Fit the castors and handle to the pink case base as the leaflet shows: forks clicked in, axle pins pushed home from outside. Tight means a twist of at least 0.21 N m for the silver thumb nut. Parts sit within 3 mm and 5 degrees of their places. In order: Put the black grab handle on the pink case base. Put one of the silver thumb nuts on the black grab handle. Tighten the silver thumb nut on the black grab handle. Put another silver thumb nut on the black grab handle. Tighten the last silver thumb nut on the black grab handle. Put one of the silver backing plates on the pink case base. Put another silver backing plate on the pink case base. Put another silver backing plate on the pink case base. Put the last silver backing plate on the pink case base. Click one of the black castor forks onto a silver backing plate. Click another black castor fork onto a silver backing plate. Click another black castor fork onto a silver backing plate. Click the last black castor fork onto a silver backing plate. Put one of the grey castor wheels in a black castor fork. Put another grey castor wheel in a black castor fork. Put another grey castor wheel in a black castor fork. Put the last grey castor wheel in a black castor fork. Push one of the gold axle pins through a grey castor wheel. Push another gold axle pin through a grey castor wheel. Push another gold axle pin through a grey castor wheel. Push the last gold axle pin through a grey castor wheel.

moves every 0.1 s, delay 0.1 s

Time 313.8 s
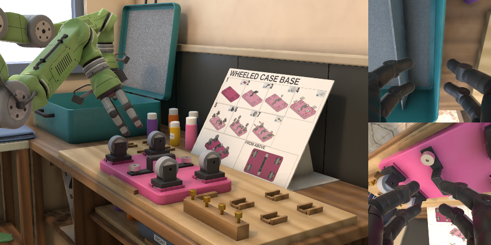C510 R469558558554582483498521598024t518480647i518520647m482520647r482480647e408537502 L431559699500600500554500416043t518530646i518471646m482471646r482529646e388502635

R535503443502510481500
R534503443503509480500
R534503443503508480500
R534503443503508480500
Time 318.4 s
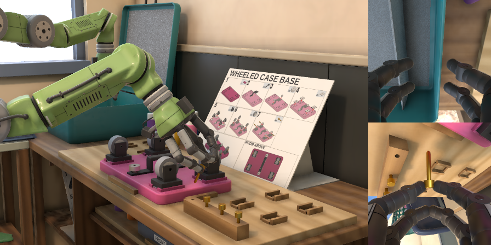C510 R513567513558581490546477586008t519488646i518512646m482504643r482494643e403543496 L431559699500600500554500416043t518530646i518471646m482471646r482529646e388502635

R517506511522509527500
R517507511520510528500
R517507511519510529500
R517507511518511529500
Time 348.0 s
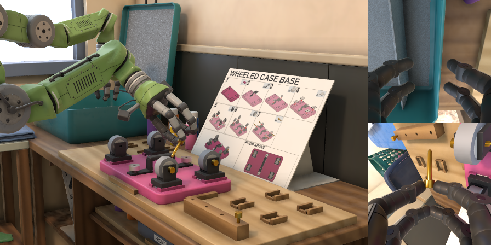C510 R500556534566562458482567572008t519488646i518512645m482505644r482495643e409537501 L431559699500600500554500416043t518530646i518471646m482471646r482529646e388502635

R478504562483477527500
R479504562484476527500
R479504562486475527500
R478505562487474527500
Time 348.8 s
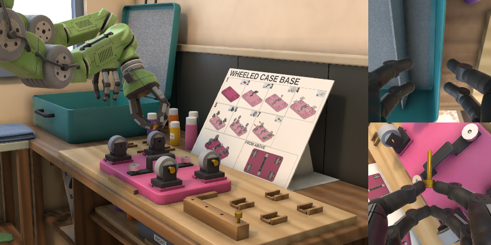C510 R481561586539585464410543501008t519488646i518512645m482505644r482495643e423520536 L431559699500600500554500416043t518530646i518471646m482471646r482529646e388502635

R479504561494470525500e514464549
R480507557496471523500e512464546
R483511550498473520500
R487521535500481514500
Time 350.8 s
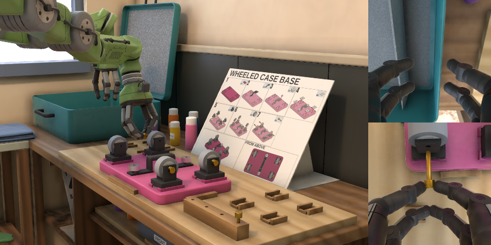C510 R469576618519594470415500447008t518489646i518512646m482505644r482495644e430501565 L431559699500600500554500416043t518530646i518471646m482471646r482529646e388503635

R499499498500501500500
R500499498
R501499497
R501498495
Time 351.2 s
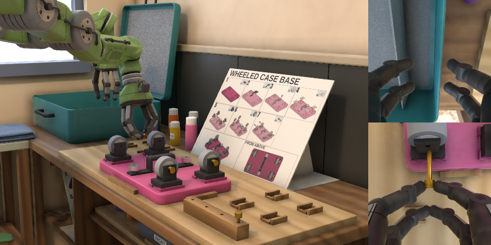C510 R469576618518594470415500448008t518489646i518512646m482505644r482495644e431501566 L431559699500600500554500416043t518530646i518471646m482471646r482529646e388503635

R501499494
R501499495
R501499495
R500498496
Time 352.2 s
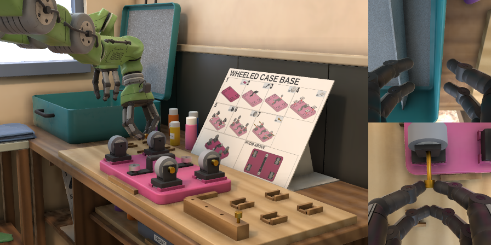C510 R470576617518594470415500448008t518489646i518512646m482505644r482495644e431502564 L431559699500600500554500416043t518530646i518471646m482471646r482529646e388503635

R500499496
R501499495
R502499493i501476488r500519489
R502498494i501476488
R501499495i501476488
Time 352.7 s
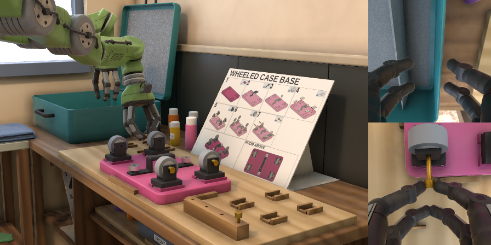C510 R471576615518594470415500448008t518489646i518512646m482505644r482495644e431503563 L431559699500600500554500416043t518530646i518471646m482471646r482529646e388503635

Ri501476488
Ri501476488
Ri501476488
Ri501476488
Ri501476488
Ri501476488
Ri501476488
Ri501476488
Ri501476488
Ri501476488
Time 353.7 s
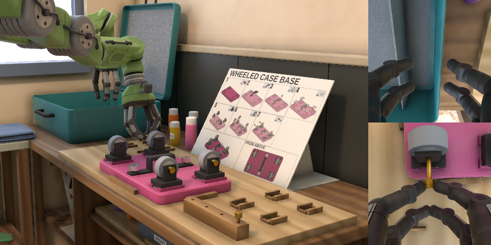C510 R471576615518594470415500448008t518489646i518512646m482505644r482495644e431504562 L431559699500600500554500416043t518530646i518471646m482471646r482529646e388503635

Ri501476488
Ri501476488
R500499496i501476488
R502499493i501476488
R503499491i501476488
R504499490i501476488
R504498490i501476488
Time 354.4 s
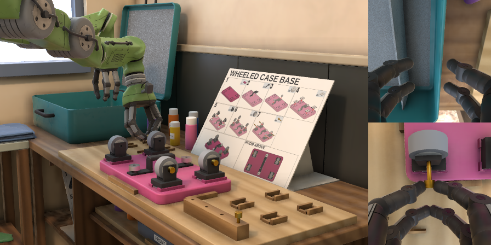C510 R472576614518594470415500448008t518489646i518512646m482505644r482495644e431505561 L431559699500600500554500416043t518530646i518471646m482471646r482529646e388503635

R504499491i501476488
R503500491i501476488
R503499492i501476488
R502499492i501476488
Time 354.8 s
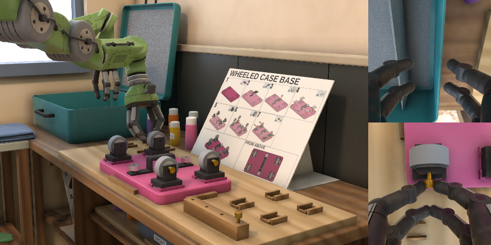C510 R474576611518594470415500448008t518489646i518512646m482505644r482495644e431507558 L431559699500600500554500416043t518530646i518471646m482471646r482529646e388503635

R502499494i501476488
R502499495i501476488
R501499496i501476488
Ri501476488
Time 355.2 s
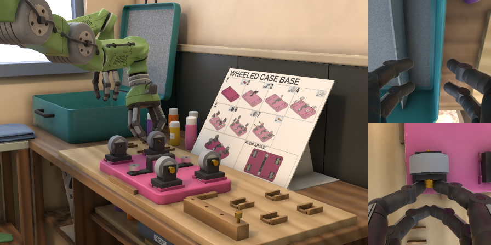C510 R475576609518594470415500448008t518489646i518512646m482505644r482495644e432508557 L431559699500600500554500416043t518530646i518471646m482471646r482529646e388503635

Ri501476488
Ri501476488
Ri501476488
Ri501476488
Ri501476488
Ri501476488
Ri501476488
Ri501476488
Ri501476488
Ri501476488
Rt500519490i501476488
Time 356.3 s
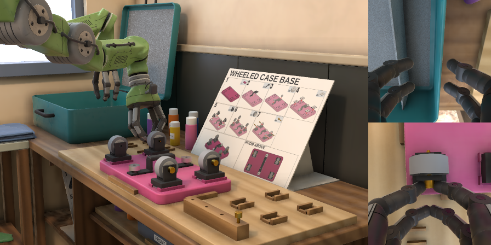C510 R475576609518594470415500448008t518489646i518512646m482505644r482495644e432508557 L431559699500600500554500416043t518530646i518471646m482471646r482529646e388503635

Ri501476488
hold
hold
hold
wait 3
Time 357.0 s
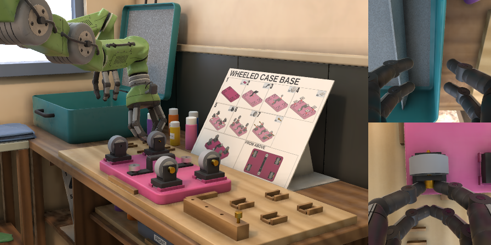C510 R475576609518594470415500448008t518489646i518512646m482505644r482495644e432508557 L431559699500600500554500416043t518530646i518471646m482471646r482529646e388503635

hold
hold
hold
hold
hold
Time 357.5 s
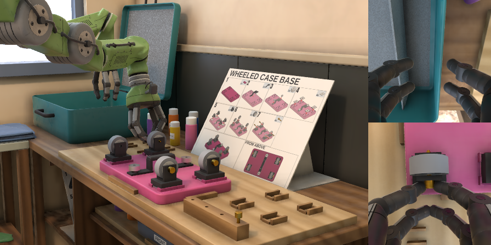C510 R475576609518594470415500448008t518489646i518512646m482505644r482495644e432508557 L431559699500600500554500416043t518530646i518471646m482471646r482529646e388503635

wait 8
Rt500513494i500484493m500487493r500513493
Rt500503499i500496499m500497499r500503499
Rt500499500i500501500m500501500r500499500
Rt500499500i500501500m500501500r500499500
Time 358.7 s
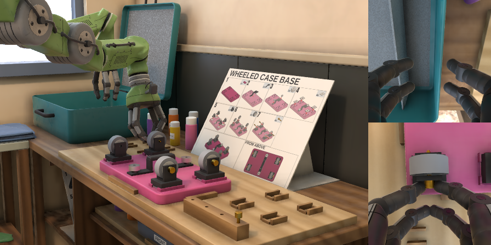C510 R475576609518594470415500448010t518488646i518513646m482506644r482494644e432508557 L431559699500600500554500416043t518530646i518471646m482471646r482529646e388503635

Rt500498500i500501500m500502500r500499500
Rt500498500i500502500m500502500r500498500
Rt500494500i500506500m500508501r500492501
Rt501493500i500508500m500509501r500490501
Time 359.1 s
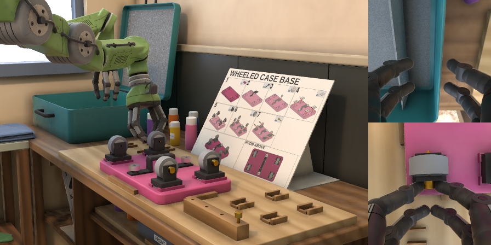C510 R475576609518594470415500448014t518485646i518515646m482509644r482492644e432508557 L431559699500600500554500416043t518530646i518471646m482471646r482529646e388503635

Rt501495500i500509501m500509502r500491502
R499499498t500499500r500494501
R499497498i500500501m500504501
R499492498i500497500
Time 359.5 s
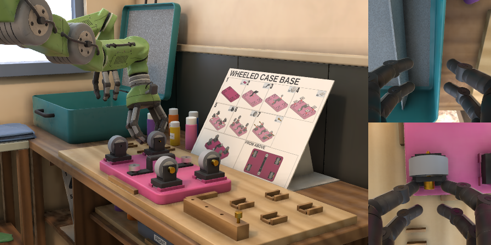C510 R475576609518594470415500448028t518480646i518523646m482518646r482482646e432508557 L431559699500600500554500416043t518530646i518471646m482471646r482529646e388503635

R499484498501501500500
R500472497
R502465491500504498500
R507469478500511493500
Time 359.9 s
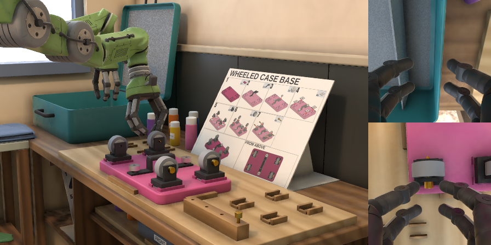C510 R475568608518594471414501449025t518480646i518520646m482520646r482481646e431507555 L431559699500600500554500416043t518530646i518471646m482471646r482529646e388503635

R512479462500520487500
R516491448501527482500
R519498439503532478500
R521502435504533476500
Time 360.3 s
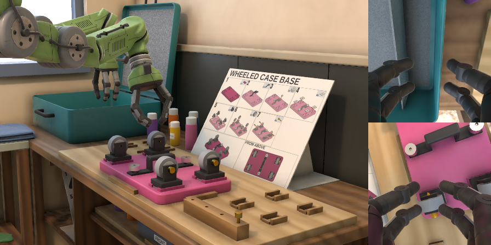C510 R481560592527590467405520477025t518480646i518520646m482520646r482481646e429510546 L431559699500600500554500416043t518530646i518471646m482471646r482529646e388503635

R522503435505533475500
R521503435506532474500
R521503435507532473500
R521503435508531473500
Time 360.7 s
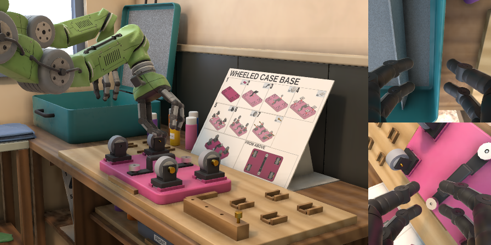C510 R490561566541582460418552522025t518480646i518520646m482520646r482481646e425522528 L431559699500600500554500416043t518530646i518471646m482471646r482529646e388503635

R522503435510529472500
R522503435511528471500
R521503434512527470500
R521503435513526470500
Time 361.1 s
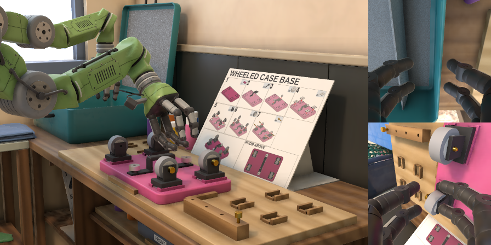C510 R500562540553571453459570559025t518480646i518520646m482520646r482481646e419532513 L431559699500600500554500416043t518530646i518471646m482471646r482529646e388503635

R521503435515524469500
R521503435516523468500
R521503435517522468500
R521503436517520468500
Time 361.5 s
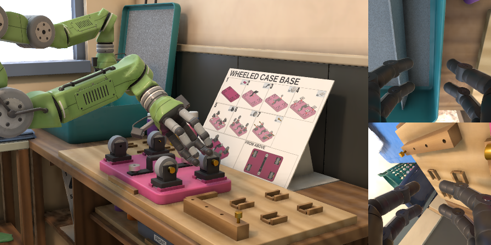C510 R509563517562559448505563578025t518480646i518520646m482520646r482481646e410539501 L431559699500600500554500416043t518530646i518471646m482471646r482529646e388503635

R521505437518518468500
R519509441518516469500
R517516447516513472500
R513526457513510477500
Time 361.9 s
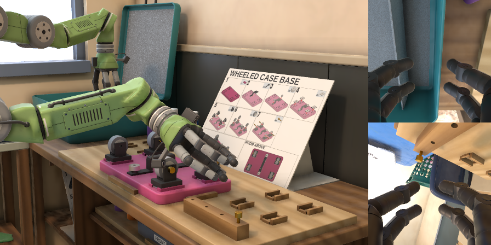C510 R519565489571543444551524582025t518480646i518520646m482520646r482481646e403542496 L431559699500600500554500416043t518530646i518471646m482471646r482529646e388503635

R509531468510507483500
R506526480507504489500
R503516489504501493500
R501507495502500497500
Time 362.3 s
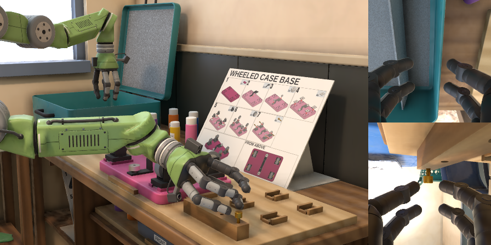C510 R523575477574535442561502579025t518480646i518520646m482520646r482481646e402544496 L431559699500600500554500416043t518530646i518471646m482471646r482529646e388503635

R499502498501500499500
hold
R499500499
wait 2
R500500500
hold
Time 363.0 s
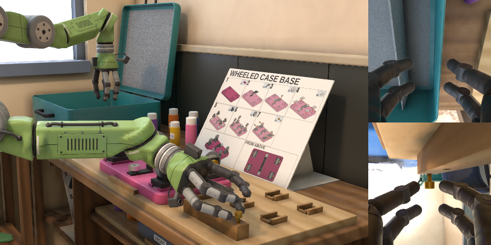C510 R523577477574534443561500579025t518480646i518520646m482520646r482481646e402544496 L431559699500600500554500416043t518530646i518471646m482471646r482529646e388503635

hold
R501500498
R503499496
R503499495
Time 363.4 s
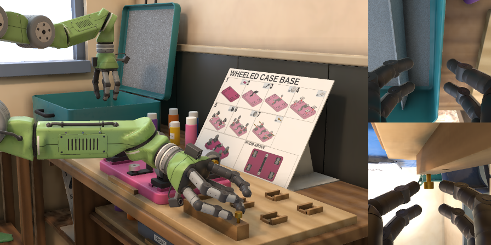C510 R524577477574534443561500579025t518480646i518520646m482520646r482481646e402544496 L431559699500600500554500416043t518530646i518471646m482471646r482529646e388503635

R502499496
R501499498
hold
hold
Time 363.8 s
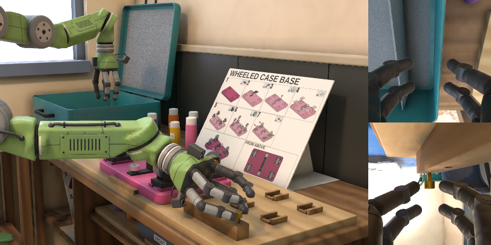C510 R525576475574534442561500579025t518480646i518520646m482520646r482481646e403544497 L431559699500600500554500416043t518530646i518471646m482471646r482529646e388503635

hold
Rt500505500i500495500m500495500r500504500
Rt500507500i500493500m500493500r500506500
Rt500505499i500492498m500492498r500507498
Rt500501500i500499500m500499500r500500501
Rt500504501i500496501m500496501r500503501
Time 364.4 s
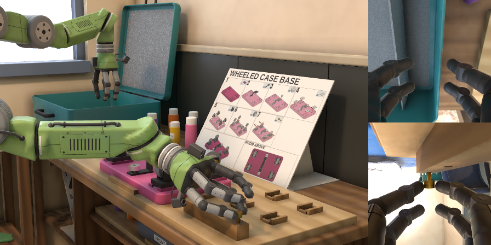C510 R525576475574534443561500579013t518486646i518514646m482514646r482486646e403544497 L431559699500600500554500416043t518530646i518471646m482471646r482529646e388503635

Rt500499501i500502501m500498501
Rt500501500i500498500m500499500r500502500
Rt500508496i500487494m500489495r500511495
Rt500518492i500475488m500478489r500522489
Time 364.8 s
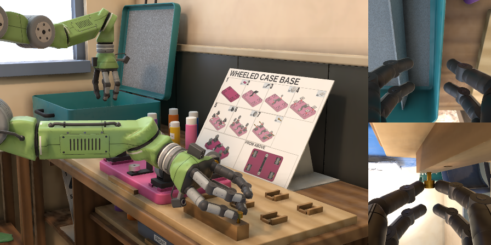C510 R525576475574534443561500579013t518486647i518515647m482512647r482488647e403544497 L431559699500600500554500416043t518530646i518471646m482471646r482529646e388503635

Rt500521490i500471485m500474486r500526486
R500498499m500479488
R500494499i500473486m500480489r500520489
R499487499t501518491i500474487m500482490r500519490
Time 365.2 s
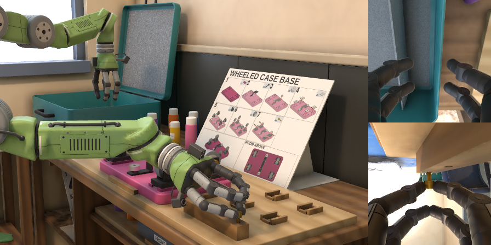C510 R525576475574534443561500579008t518488646i518512646m482505643r482495643e403544497 L431559699500600500554500416043t518530646i518471646m482471646r482529646e388503635

R499480499i500475488r500518491
R499476500t500517492i500476488m500483491r500517491
R499473501499500501500m500484491r500516491
R495475509497498506500t500516493i500477489m500484492r500516492
